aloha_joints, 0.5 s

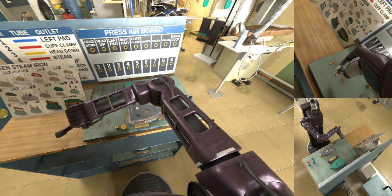R joints 88 -10 -97 97 -130 78 -96, 396 237 89, 0 0 -100, 87 50 1, 2, tips 13 29 104, 13 49 106, 6 37 54, -8 33 49, -18 33 44. Torso joints 729. Base. Head -6 47. Camera 131 -8 520, 68 -7 -73, -10 -99 0
[1.535, -0.179, -1.691, 1.699, -2.273, 1.356, -1.673, 0.02, 0.013, 0.029, 0.104, 0.013, 0.049, 0.106, 0.006, 0.037, 0.054, -0.008, 0.033, 0.049, -0.018, 0.033, 0.044, 0.729, 0.000, 0.000, 0.000, -0.105, 0.821]

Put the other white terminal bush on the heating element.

[1.898, 0.100, -1.795, 2.024, -2.019, 1.319, -1.400, 0.00, 0.015, 0.043, 0.099, 0.016, 0.034, 0.100, 0.006, 0.038, 0.053, -0.008, 0.034, 0.048, -0.018, 0.034, 0.043, 0.728, 0.000, 0.000, 0.000, -0.105, 0.821]
